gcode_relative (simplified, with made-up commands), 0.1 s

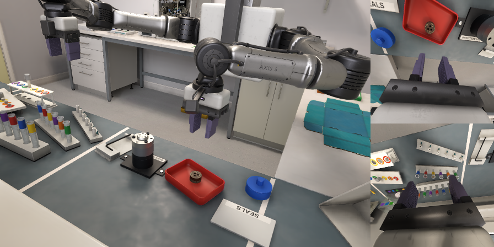R 604 -325 238, 0 0 -100, -4 100 0, 70. L 582 144 130, 1 0 -100, -3 -100 0, 32. Base. Camera 1070 363 414, -78 -43 -46, -51 86 6

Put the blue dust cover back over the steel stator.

T2 G91 G1 X-1.8 Y22.3 Z-3.2 A0.0 B-0.1 C0.6 S32.3
